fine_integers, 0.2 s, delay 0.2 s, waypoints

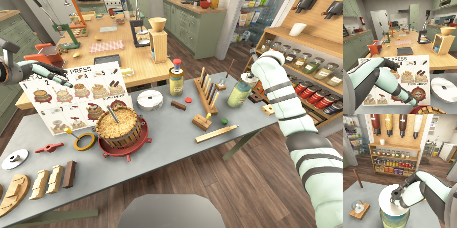R 683 -416 209, 63 11 -77, 16 -99 0, 10, tips 14 22 104, 13 53 105, 6 38 52. L 491 354 319, 41 -49 -77, -76 -64 0, 81, tips 13 10 103, 18 -89 104, 3 -89 105. Base. Head 0 42. Camera 154 0 541, 63 0 -77, 0 -100 0
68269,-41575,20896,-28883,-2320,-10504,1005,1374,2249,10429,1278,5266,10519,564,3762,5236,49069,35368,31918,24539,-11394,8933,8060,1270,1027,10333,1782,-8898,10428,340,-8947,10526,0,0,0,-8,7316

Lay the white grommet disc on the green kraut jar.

68252,-41465,20659,-28842,-2350,-10451,0,1375,2948,10230,1378,4518,10320,564,3761,5335,49035,35463,31900,24541,-11396,8933,8060,1267,1025,10334,1784,-8896,10429,340,-8945,10527,1,-2,-1,-29,7311
